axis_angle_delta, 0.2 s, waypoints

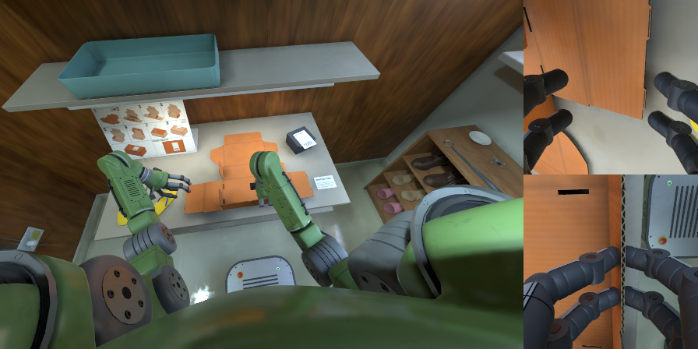R 391 -62 103, 1 0 -100, -100 0 -1, 0, tips 19 1 143, 18 14 144, -18 14 143, -18 2 143. L 486 294 90, -1 -50 -87, 3 87 -50, 67, tips 19 41 146, 18 -41 147, -18 -41 146, -18 41 147. Base. Camera 100 -8 786, 51 -8 -86, -14 -99 0

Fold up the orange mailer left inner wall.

right position: 0.0 0.1 3.4; rotation: 0.24 0.89 0.38 0.3; thumb: 0.0 1.4 -0.9; index: 0.0 -3.1 -1.9; middle: 0.0 -2.5 -1.3; ring: 0.0 2.7 -2.0
left position: -0.2 -0.6 -2.1; rotation: -0.66 0.04 0.75 0.2; thumb: 0.0 0.0 0.0; index: 0.0 0.0 0.0; middle: 0.0 0.0 0.0; ring: 0.0 -0.1 0.0
base: 0.0 0.0 0.0
